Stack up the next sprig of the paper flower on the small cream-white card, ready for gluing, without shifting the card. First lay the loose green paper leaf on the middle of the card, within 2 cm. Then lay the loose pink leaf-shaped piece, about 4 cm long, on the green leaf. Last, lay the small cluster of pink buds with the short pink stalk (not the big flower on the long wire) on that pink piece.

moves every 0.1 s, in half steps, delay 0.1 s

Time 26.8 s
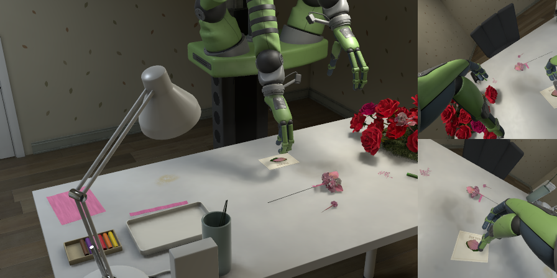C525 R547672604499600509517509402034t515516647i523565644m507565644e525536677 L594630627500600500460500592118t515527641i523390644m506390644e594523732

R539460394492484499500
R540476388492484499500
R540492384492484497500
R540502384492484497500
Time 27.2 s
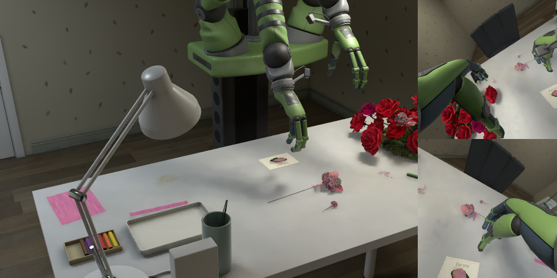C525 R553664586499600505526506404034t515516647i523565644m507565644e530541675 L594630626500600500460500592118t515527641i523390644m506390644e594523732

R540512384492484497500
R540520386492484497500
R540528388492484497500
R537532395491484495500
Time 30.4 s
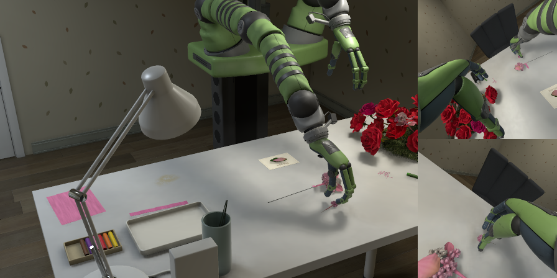C525 R574683546503600494550493414034t515516647i523565644m507565644e531597656 L594630626500600500460500592118t515527641i523390644m506390644e594523732

R500514504
hold
hold
hold
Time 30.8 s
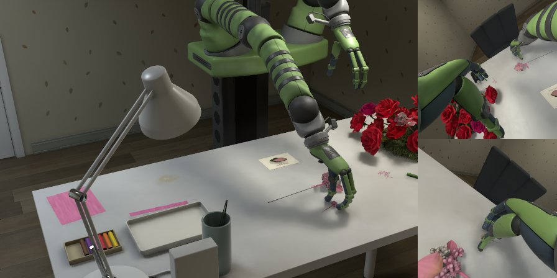C525 R574686546503600494550493414034t515516647i523565644m507565644e530600656 L594630626500600500460500592118t515527641i523390644m506390644e594523732

Rt500505500i500494500m500495500
hold
Rt500505500i500494500m500495500
Rt500505500i500494500m500495500
Rt500505500i500494500m500495500
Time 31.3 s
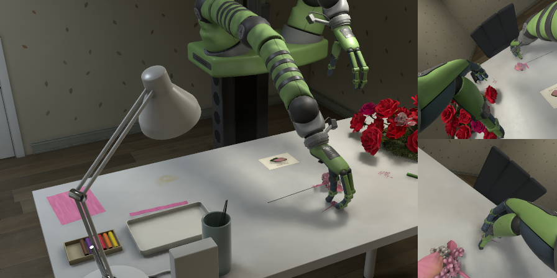C525 R574686546503600494550493414025t515520647i523560644m506561644e530600656 L594630626500600500460500592118t515527641i523390644m506390644e594523732

Rt500505500i500494500m500495500
Rt500505500i500494500m500495500
Rt500499500i500494500m499500500
Rt500499500i500494499
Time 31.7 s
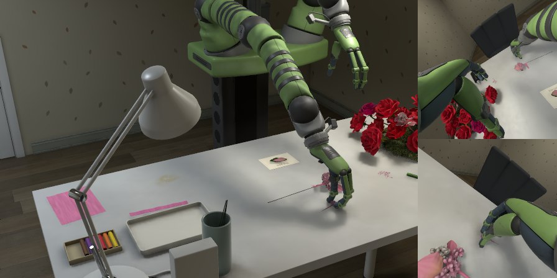C525 R574686546503600494550493414015t515524646i523552644m507556644e530600656 L594630626500600500460500592118t515527641i523390644m506390644e594523732

Rt500501500i499498499m500498499
Rt500504500m500497499
hold
hold
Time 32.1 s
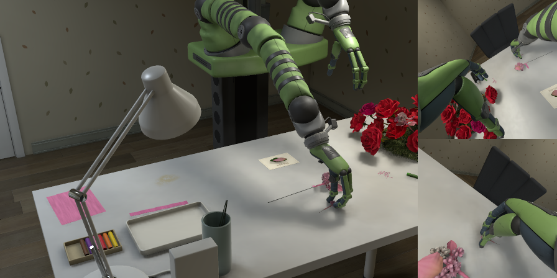C525 R574686546503600494550493414013t515524646i523549644m506555644e530600656 L594630626500600500460500592118t515527641i523390644m506390644e594523732

hold
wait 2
R497498504500510500500
R493498505500520500500
R489496507500532500500
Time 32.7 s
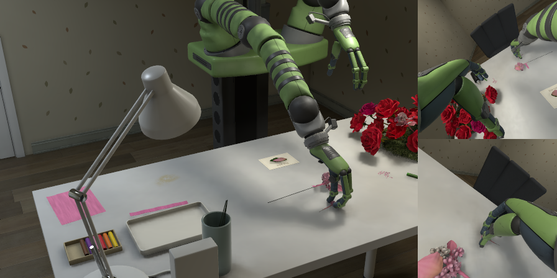C525 R574686546503600494549493413012t515525646i523549644m506555644e531599656 L594630626500600500460500592118t515527641i523390644m506390644e594523732

R485498512500538500500
R477498513500542500500
R471498514500544500500
R468498514500544500500
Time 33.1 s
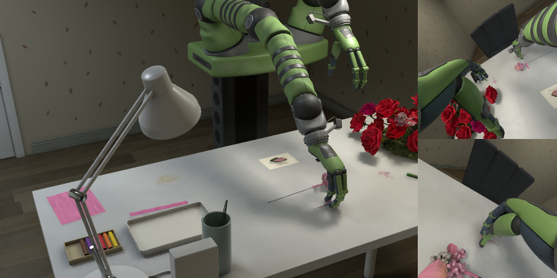C525 R571686547502600494530493405012t515525646i523550644m506555644e537593659 L594630626500600500460500592118t515527641i523390644m506390644e594523732

R469498514500544502500
R469498514500544502500
R469498514500544502500
R473496513498540500500
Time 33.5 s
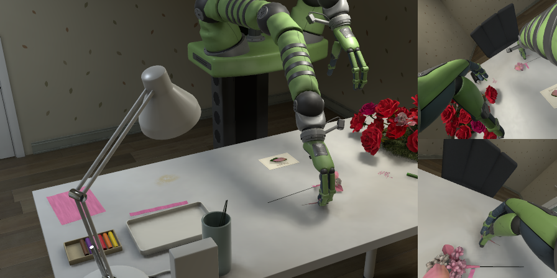C525 R566686549501600494507494400012t515525646i523550644m506555644e547592664 L594630626500600500460500592118t515527641i523390644m506390644e594523732

R481496510498534500500
R489496507498524500500
R493496505500514502500t500502500m500499500
R497498504t500501500
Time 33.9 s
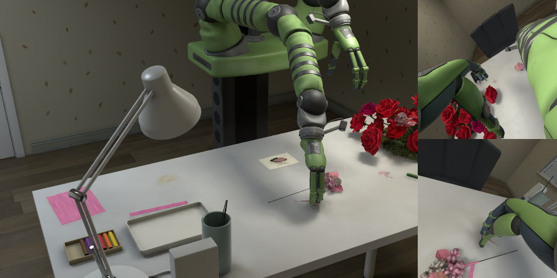C525 R562686550499600493482493402012t515525646i523549644m506554644e553595668 L594630626500600500460500592118t515527641i523390644m506390644e594523732

Rt500499500i500501500m500501500
Rt500498500i500502500m500502500
R498498502t500497500i500503500m500503500
Rt500497500i500503500m500503500
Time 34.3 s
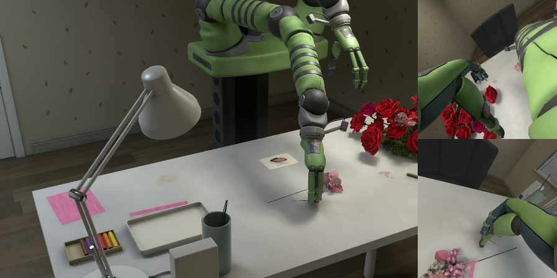C525 R561686551499600493480493402014t515524646i523550644m506556644e554595668 L594630626500600500460500592118t515527641i523390644m506390644e594523732

Rt500494500i500507500m500505500
Rt500494500i500510500m500505500
hold
hold
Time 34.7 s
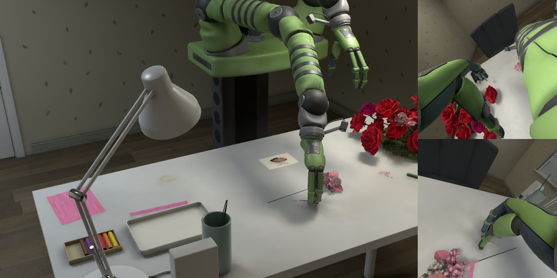C525 R561686551498600493480493402026t515519647i523558644m506561644e554595668 L594630626500600500460500592118t515527641i523390644m506390644e594523732

hold
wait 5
R500488500
R500480502
R500480502
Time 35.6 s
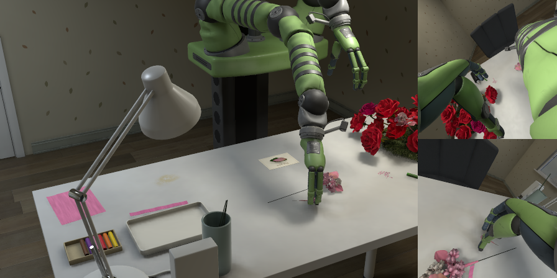C525 R561685551498600493480493402031t514517646i523562644m506562644e554595668 L594630626500600500460500592118t515527641i523390644m506390644e594523732

Rt500502500e494490497
R498496502e487492492
Re482490488
R498496502t500498500i500503500m500503500
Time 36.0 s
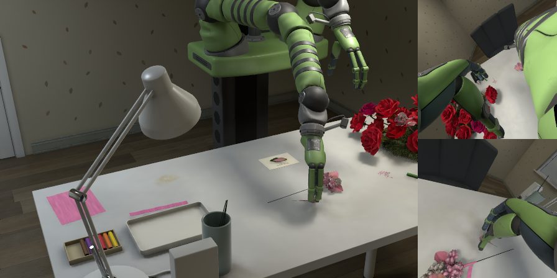C525 R561683551498600493480493402029t515518647i523562644m506563644e553593668 L594630626500600500460500592118t515527641i523390644m506390644e594523732

R500490502e485488490
R500486502
R498480500502492500500
R496476500504482500500
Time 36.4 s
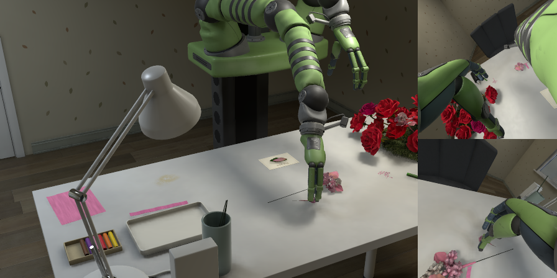C525 R561682550498600493480493402034t514516647i523565644m506565644e551590667 L594630626500600500460500592118t515527641i523390644m506390644e594523732

R494472501506472499500
R494468499506464499500
R492466497508462499500
R487468494508460499500
